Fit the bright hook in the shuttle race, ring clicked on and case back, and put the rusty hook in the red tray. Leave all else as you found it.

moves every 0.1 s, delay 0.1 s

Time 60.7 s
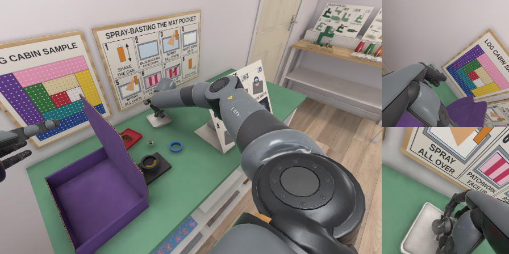C542 R457640433500600501451499587021t516521608i526571608m506545564r487542557e523563346 L417566316518533593590457498096t517513622i529394623m506393625r482393621e382552202

R500489477499482500500
R500489475499482500500
R500490473499481500500
R500491471499481500500
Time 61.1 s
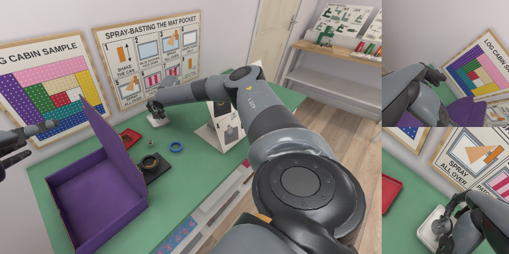C542 R457635423500600501430499571021t516521608i526571608m506545563r486542557e533556347 L417566316518533593590457497096t517513622i529394623m506393625r482393621e382552201

R500492470499481500500
R500493469499481500500e518490497
R500494468499482500500e516490497
R499494467499482501500
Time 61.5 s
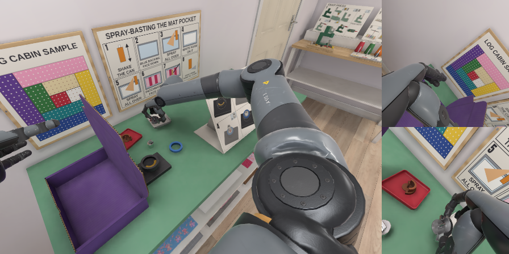C542 R457633410500600501413500549021t516521608i526571608m506545563r486542557e542552347 L417567316518533593590457497096t517513622i529394623m506393625r482393621e382552201

R499495466499481500500
R500495466500481500500
R500496466500481500500
R500497466499482500500
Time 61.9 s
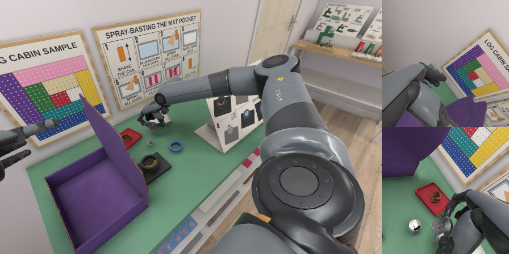C542 R457630396499600501403499523021t516521608i526571608m506545563r486542557e549549345 L417566316518533593590457497096t517513622i529394623m506393625r482393621e382552202

R499498466499482500500
R499499467499481500500
R499499467499481500500t504512496
R499499468499482500500
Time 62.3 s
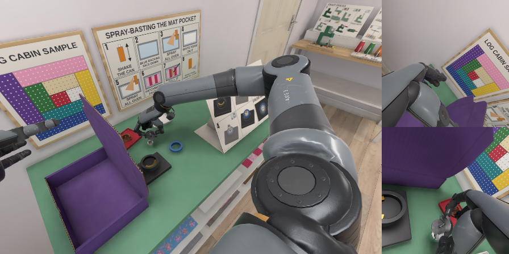C542 R457629383499600501400499499021t516521608i526571608m506545563r486542557e553549344 L417566316518533593590457497096t517513622i529394623m506393625r482393621e382552202

R500501470499482499500e500499500
R500502471499481500500e498501501
R500502472499481500500e498503501
R500502474499482500500e497503501
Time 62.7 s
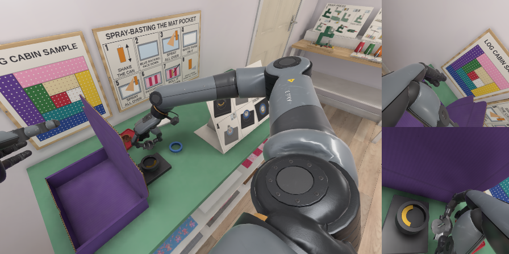C542 R457630369499600500405499468021t517521608i526571609m506545563r486542557e554550344 L417567316518533593590457498096t517513622i529394623m506393625r482393621e382552202

R500502476499482500500
R499504479500483500500
R499504483500485500500
R500502488500489500500
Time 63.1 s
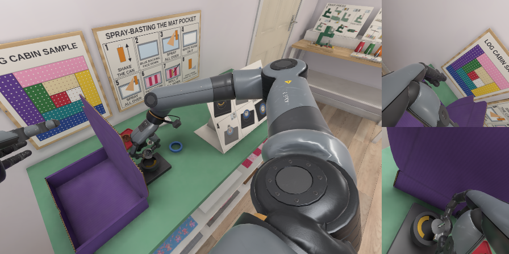C542 R457632359499600500416499445021t517521608i526571609m506545563r486542557e553551345 L417566316518533593590457498096t517513622i529394623m506393625r482393621e382552202

hold
R500500499499499499500
hold
hold
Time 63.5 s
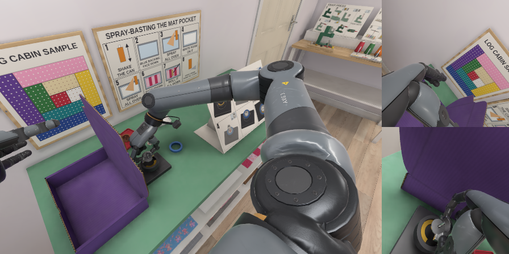C542 R457632357500600499421499439021t517521608i526571609m506545563r486542557e551552345 L417566316518533593590457498096t517513622i529394623m506393625r482393621e382552202

R501506500501501500500
R503512500502502500500
R503512500502502500500
R501508500
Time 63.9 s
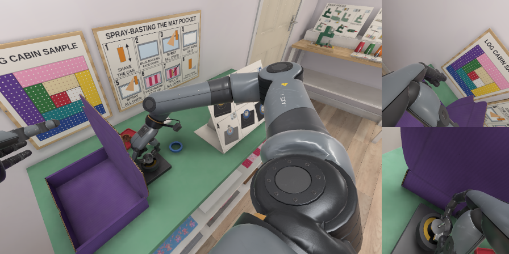C542 R458635357500600501420501441021t517521608i526571609m506545563r486542557e551553345 L417566316518533593590457498096t517513622i529394623m506393625r482393621e382552202

R499505501
R499504501
R499503501
R499503500
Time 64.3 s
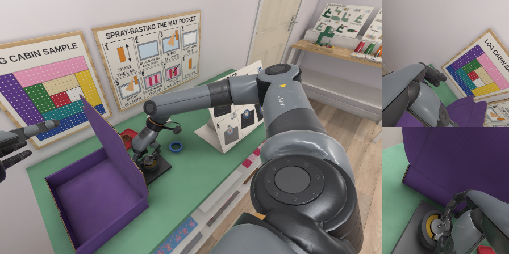C542 R457638357500600501419501441021t517521608i526571609m506545563r486542557e551554345 L417567316518533593590457498096t517513622i529394623m506393625r482393621e382552202

R500503500
R501503500
hold
R500501499
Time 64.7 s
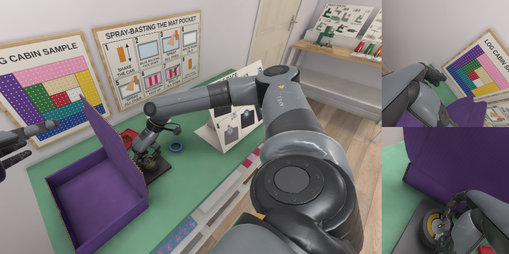C542 R457639358500600502419501441021t517521608i526571609m506545563r486542557e551555345 L417566316518533593590457498096t517513622i529394623m506393625r482393621e382552202

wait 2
Rt501506498i500494498
Rt501500500i500499500
Rt500499500i500501500
Rt500498500i500502500
R500501500t500497500i500502500
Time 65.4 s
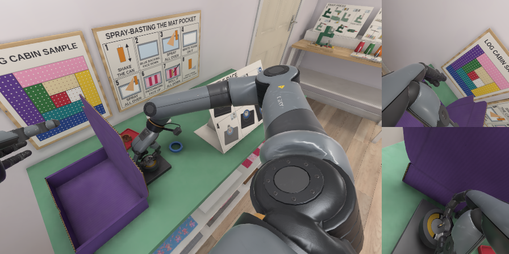C542 R457639358500600502419501441022t517520608i526572609m506545563r486542557e551555345 L417566316518533593590457498096t517513622i529394623m506393625r482393621e382552202

Rt500497500i500503500
Rt500495501i500506501m500499504r500499504
Rt500495501i501506501m500500506r500499505
Rt500495501i500506501m500500506r500499505
